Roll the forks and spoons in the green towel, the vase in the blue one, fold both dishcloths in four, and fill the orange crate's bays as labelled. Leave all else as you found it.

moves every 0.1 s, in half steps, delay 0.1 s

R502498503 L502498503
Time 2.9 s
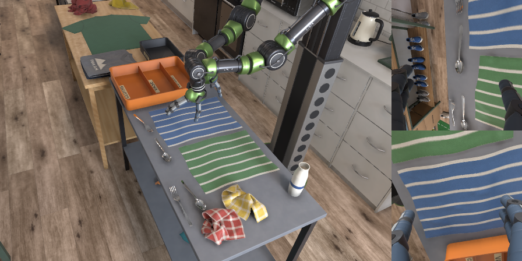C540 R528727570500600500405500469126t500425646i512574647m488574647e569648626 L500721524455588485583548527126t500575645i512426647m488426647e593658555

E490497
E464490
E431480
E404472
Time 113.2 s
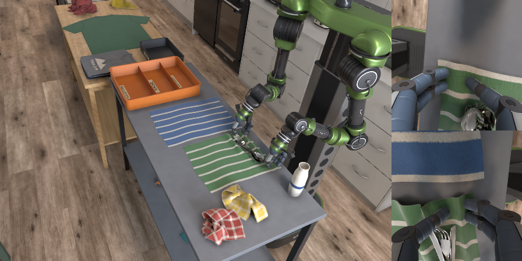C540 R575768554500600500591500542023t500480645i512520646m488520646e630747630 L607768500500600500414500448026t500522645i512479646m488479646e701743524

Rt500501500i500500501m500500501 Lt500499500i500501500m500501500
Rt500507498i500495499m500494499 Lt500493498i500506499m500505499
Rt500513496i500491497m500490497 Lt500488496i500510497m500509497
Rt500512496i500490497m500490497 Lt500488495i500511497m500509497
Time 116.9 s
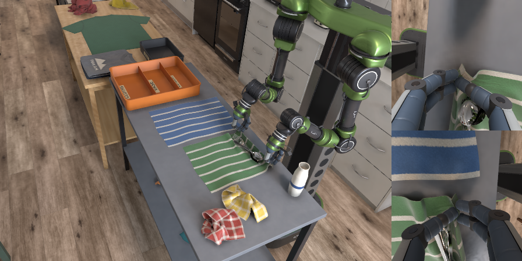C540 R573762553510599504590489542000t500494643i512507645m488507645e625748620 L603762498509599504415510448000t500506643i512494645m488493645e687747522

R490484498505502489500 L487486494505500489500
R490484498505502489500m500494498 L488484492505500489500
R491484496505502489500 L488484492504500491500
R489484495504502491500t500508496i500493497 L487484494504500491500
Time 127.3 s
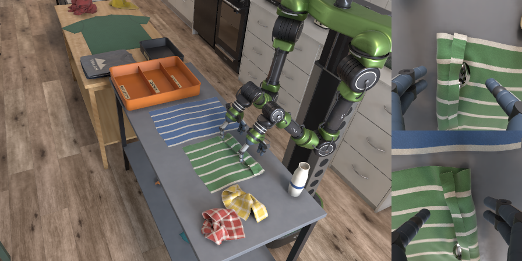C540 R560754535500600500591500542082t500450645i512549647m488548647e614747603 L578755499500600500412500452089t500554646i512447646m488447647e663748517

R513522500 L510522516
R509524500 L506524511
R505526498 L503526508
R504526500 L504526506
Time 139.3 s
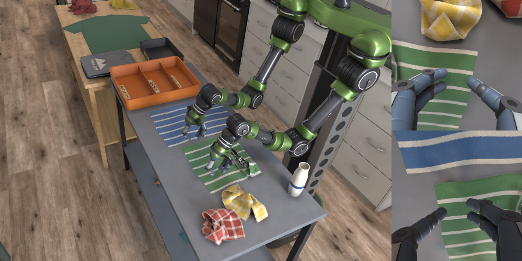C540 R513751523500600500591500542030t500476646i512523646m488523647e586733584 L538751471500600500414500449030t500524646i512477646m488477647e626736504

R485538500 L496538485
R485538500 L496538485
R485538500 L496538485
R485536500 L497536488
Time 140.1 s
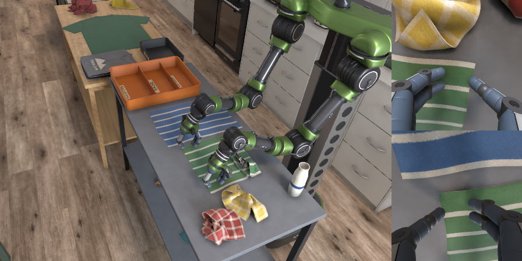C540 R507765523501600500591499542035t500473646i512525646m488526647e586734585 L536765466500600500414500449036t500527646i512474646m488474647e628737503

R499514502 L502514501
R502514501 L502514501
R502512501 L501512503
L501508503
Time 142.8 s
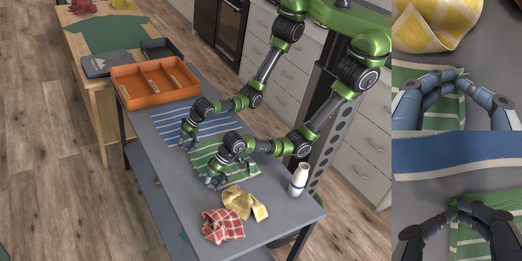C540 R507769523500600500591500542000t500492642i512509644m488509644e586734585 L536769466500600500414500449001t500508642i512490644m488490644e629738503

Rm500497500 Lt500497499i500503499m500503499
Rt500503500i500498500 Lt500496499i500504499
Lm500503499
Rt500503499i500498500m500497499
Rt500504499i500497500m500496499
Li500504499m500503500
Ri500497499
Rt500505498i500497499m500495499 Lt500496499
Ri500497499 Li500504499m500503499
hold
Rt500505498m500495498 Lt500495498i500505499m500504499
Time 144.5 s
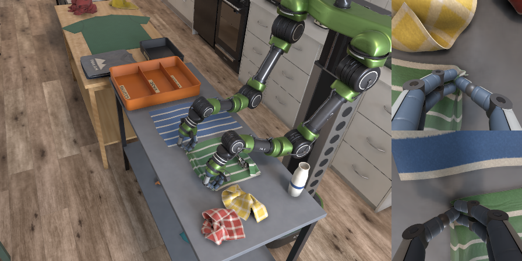C540 R505768522501600500591499542000t500496642i512505644m488505644e585733584 L534768465500600500414500449000t500506643i512492645m488493645e627737503

R485486493 L484486492i500505498
R485488493m500496499 L484486492t500495498
R484488492i500496499 L482488492m500505498
R482490492t500504498 L480490491
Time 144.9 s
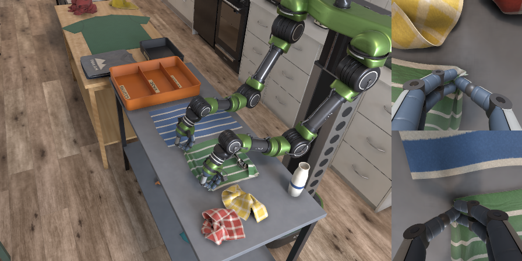C540 R502766521500600500591499542000t500496643i512505644m488505644e582731583 L531766463500600500414500449000t500506643i512492645m488493645e624735501

R480492491 L480492491
R480494491m500496499 L476492489
R477496492 L476496489
R477496492 L476496491
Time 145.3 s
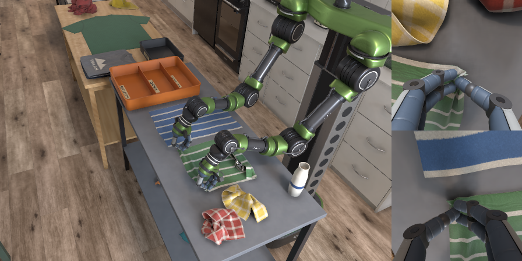C540 R498765519500600500591499542000t500496643i512504645m488504645e579728581 L527765461500600500414500449000t500506643i512492645m488493645e621732500

R476496491t500505498i500496498 L476496491
R476496489t500504499i500496499 L476496491
R476496489t500498502i500501501m500501501 L475494488
R476496491 L476496489
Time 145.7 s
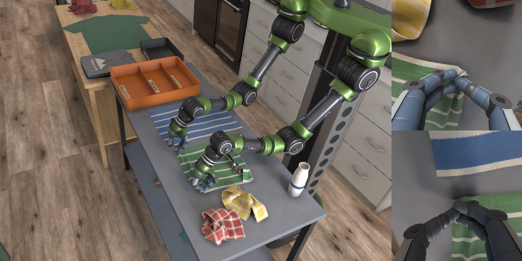C540 R494765517501600500591499542000t500496643i512504645m488504645e576725579 L522765459500600500414500449000t500506643i512492645m488493645e616729498

R476496491 L475494488
R483496494t500501500i500499500 L482496492
Rt500503499i500497499m500497499 L491496496
Rt500507497i500494498m500494498
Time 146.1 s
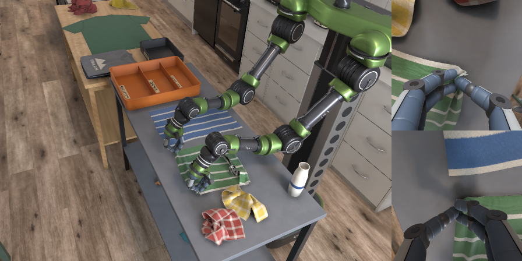C540 R490764515501600500591499542000t500495644i512505646m488505646e573721577 L518764457500600500414500449000t500506643i512492645m488493645e612726497

R502498501t500505497i500495498m500495498
Rt500501500i500499500m500499500
hold
hold
hold
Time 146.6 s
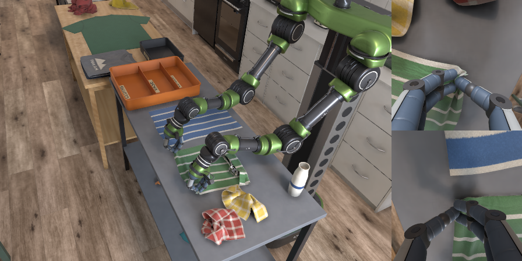C540 R490764515500600500591500542000t500495645i512504646m488504646e572721576 L518764457500600500414500449000t500506643i512492645m488493645e612726496

R506494501t500501500
R511490501t500495500i500505500m500505500
R513486501t500484501i500516501m500516501
R513484501t500478501i500519501m500518501
R513486500t500480500i500519500m500519500
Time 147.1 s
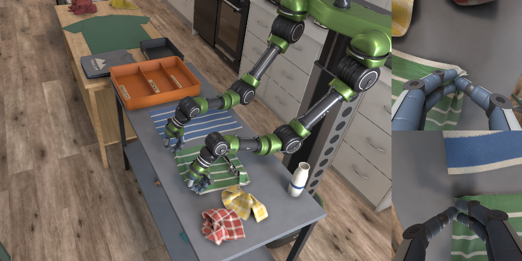C540 R491763515500600500591500542002t500490645i512509646m488509646e573722577 L518764457500600500414500449000t500506643i512492645m488493645e612726496

R513490500t500488500
R513496500500502500500i500507500
R514500502
R517504501500502500500
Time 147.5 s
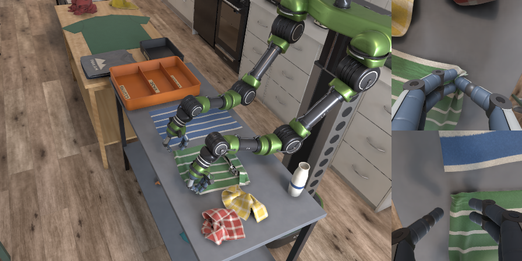C540 R493761514500600500591500542039t500471645i512527646m488527646e574722577 L518764457500600500414500449000t500506643i512492645m488493645e612726496

R517506501500502500500m500501500
R517506501500502500500
R516506503500502500500
R516508503500502500500
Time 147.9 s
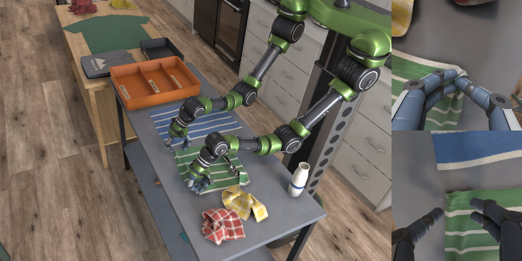C540 R495763514500600500591500541041t500470646i512528647m488528646e576724577 L518764457500600500414500449000t500506643i512492645m488493645e612726496

R514510502500504500500
R510510502
R506510501
R504510502
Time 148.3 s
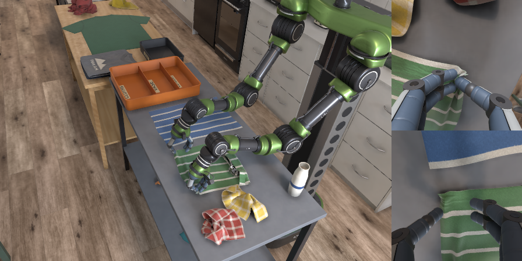C540 R498764515500600500592500539041t500470646i512528647m488528646e578726578 L518764457500600500414500449000t500506643i512492645m488493645e612726496

R504512502
R504512502
R502512501
R502512501
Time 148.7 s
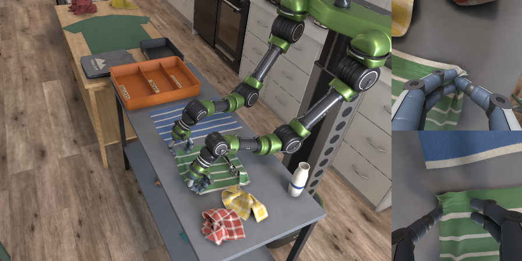C540 R498767515500600500592500539041t500470646i512528647m488528646e578726578 L518764457500600500414500449000t500506643i512492645m488493645e612726496

R501510503
R501506503
hold
hold
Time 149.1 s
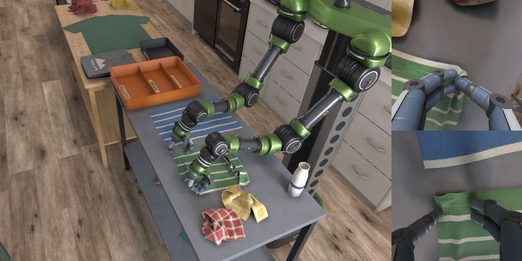C540 R498768515500600500592500539041t500471645i512528647m488528646e578726578 L518764457500600500414500449000t500506643i512492645m488493645e612726496

Lt500492497i500507497m500507497
Rt500509498i500493499m500493499 Lt500484491i500514493m500514493
Rt500518494i500486496m500486496 Lt500479487i500519491m500518491
Rt500525490i500480494m500481494 Lt500479487m500518491
Rt500519493i500484495m500484495 Li500519490
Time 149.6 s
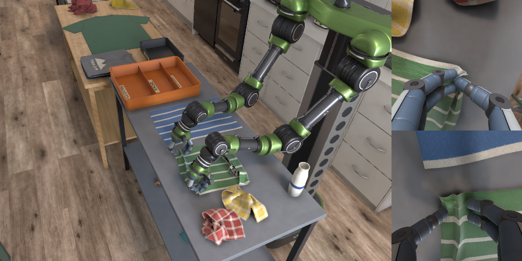C540 R498769515500600500592500539020t500483642i512520644m488520644e578726578 L518764457500600500414500449000t500505642i512492645m488494645e612726496

Rt500507499i500492499m500493499 Lt500479487
Rt500498504i500499502m500499502
Rt500493505i500503503m500504503
Rt500488505i500508503m500508503
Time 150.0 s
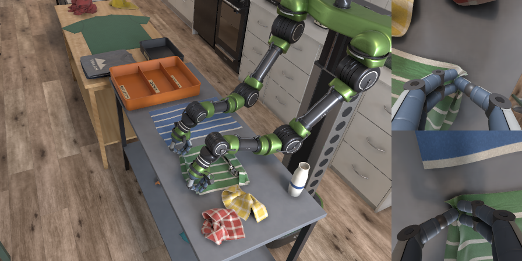C540 R498769515500600500592500539000t500493640i512510643m488510643e578726578 L518764457500600500414500449000t500505642i512493645m488494645e612726496

Rt500486504i500511503m500510503
Rt500489503i500511502m500509502
Rt500491502i500509502
Rt500496502i500503502m500502501
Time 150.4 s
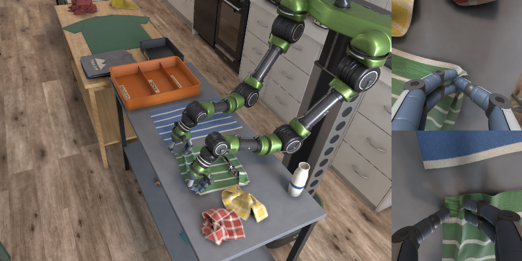C540 R498768515500600500592500539023t500480644i512519646m488520646e578726578 L518764457500600500414500449000t500505642i512493645m488494645e612726496

Rt500506499i500494499m500494499
Rt500517494i500486496m500486496
Rt500526488i500479492m500480492
Rt500518492i500485495m500485495
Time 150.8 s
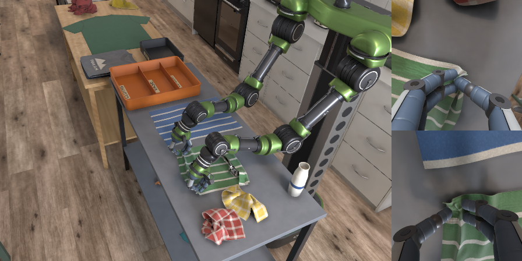C540 R498769515500600500592500539007t500489642i512512644m488513644e578726578 L518764457500600500414500449000t500505642i512493645m488494645e612726496

Rt500505499i500494499m500495499
Rt500499502i500498500m500499501
Ri500498500m500499501
Rt500500501i500498500
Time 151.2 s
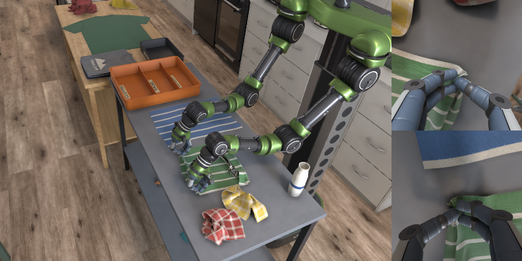C540 R498769515500600500592500539000t500494640i512508643m488508643e578726578 L518764457500600500414500449000t500505642i512493645m488494645e612726496

Rt500502500i500497500m500498500
Rt500509496i500491497m500492497
Rt500514493i500487495m500488495
Rt500517490i500484492m500485493
Rt500518490i500484492
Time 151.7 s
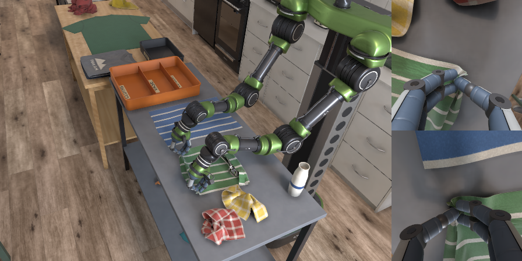C540 R498768515500600500592500539000t500495641i512507644m488506644e578726578 L518764457500600500414500449000t500505642i512493645m488494645e612726496

Ri500483492m500485493
hold
hold
R502502501
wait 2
R496498498
R491496496 L501498498
R488494492
R486490491 L499498497
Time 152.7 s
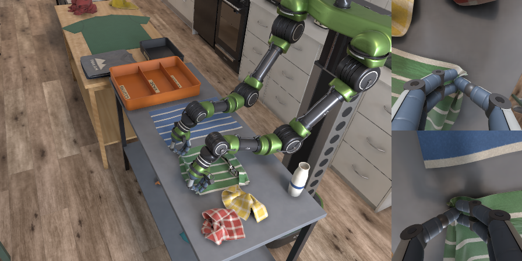C540 R498768514500600500592499539000t500495641i512507644m488506644e578726578 L518764457500600500414500449000t500505642i512493645m488494645e612726496

R486488491t500518490 L501498498
R485488493 L501498498
R488488492 L501498498
R488488492m500485492 L501498498
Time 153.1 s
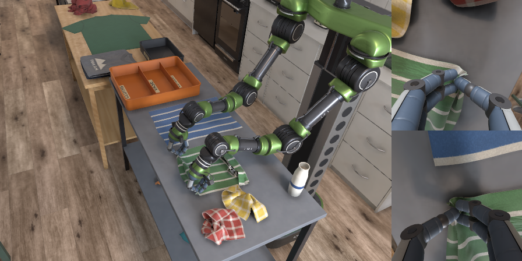C540 R495767513501600500592499539000t500495641i512507644m488506644e576723576 L517764456500600500414500449000t500505642i512493645m488494645e612725496

R490488493499500502500i500482491 L503496499
R493484497t500518489 L504492500
R502478501 L510484502499500502500
R509472504498498504500 L515478507
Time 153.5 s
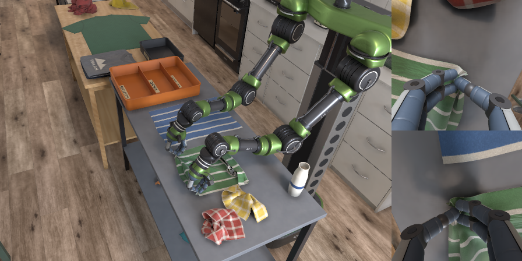C540 R493765511500600500592500539000t500495641i512507645m488506644e574721575 L517764456500600500414500449000t500505642i512493645m488494645e612725496

R516468508 L518472508498498504500
R520464509498498504500 L522468510498498504500
R522464510498500504500 L522466510498498504500
R524464511498500504500 L522464510498498504500
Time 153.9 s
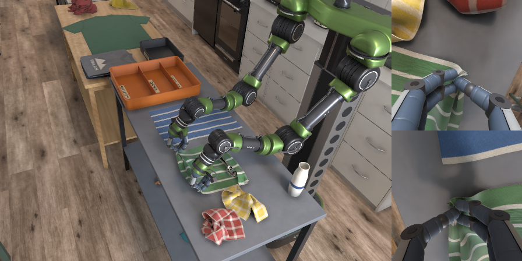C540 R495760512498600499592502540000t500495641i512507645m488506644e576723576 L520759457498600499415498448000t500505642i512493645m488494645e614727497

R524464511498498504500 L524466511498498504500
R527464513498498504500 L527466513497500503500
R531466514498498504500 L531468514497500503500
R536468517498498504500 L534470516498498504500
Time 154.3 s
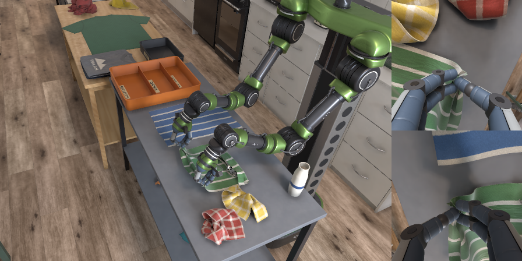C540 R499754514496600498591505541000t500495641i512507645m488506644e578726577 L524754459495600498415495447000t500505642i512493645m488494645e617730498

R540472518498498504500 L538472518498498504500
R542472519497500505500 L540472518497498505500
R544474520497500505500 L544474520497500505500
R545474521497500505500 L544474520497500505500
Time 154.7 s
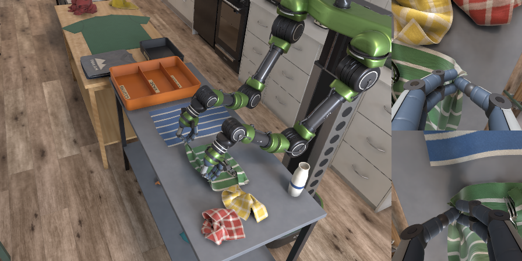C540 R505749516493600497591508541000t500495641i512507645m488506644e583730580 L530749461493600496416492447000t500505642i512493645m488494645e621733500

R545474521498498504500 L544474520498500504500
R545474521498498504500 L542474519498498504500
R544476520498498504500 L542474519498498504500
R545478521498500504500 L544478520497498505500
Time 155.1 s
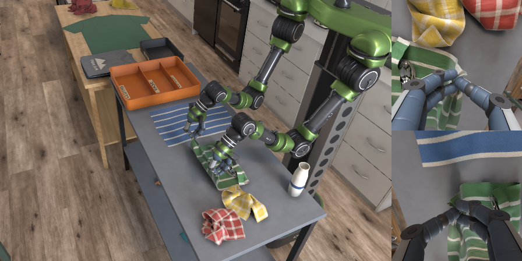C540 R513744520490599495590512542000t500495641i512507645m488506644e588734583 L538744465490599495416488446000t500505642i512493645m488494645e627737502

R545482521497500505500 L545482521
R547486522 L547486522498500504500
R549490523498500504500 L547488522498500504500
R549490523498500504500 L547492522498500504500
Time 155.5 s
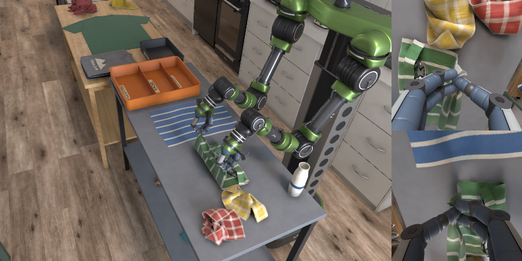C540 R521741523487599494590515542000t500495641i512507645m488506644e593737586 L545741468487599494417485446000t500505642i512493645m488494645e632740505

R549492523498500504500 L547494522498500504500
R549492523498500504500 L547494522498500504500
R549494523498500504500 L547494522498500504500
R549494523498500504500 L547494522498500504500
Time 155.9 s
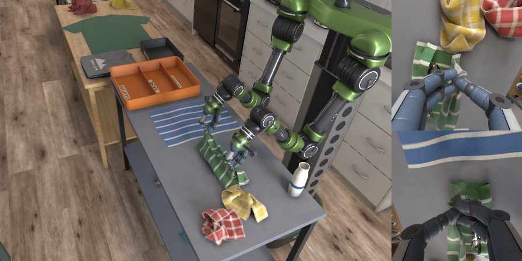C540 R529739527484598492589518542000t500495641i512507645m488506644e599741590 L553740472484598492418482446000t500505642i512493645m488494645e640743507

R547496522498500504500 L547494522498500504500
R547498522498500504500 L545496521498500504500
R544502520 L544502520
R542506519499500502500 L542506519499500502500
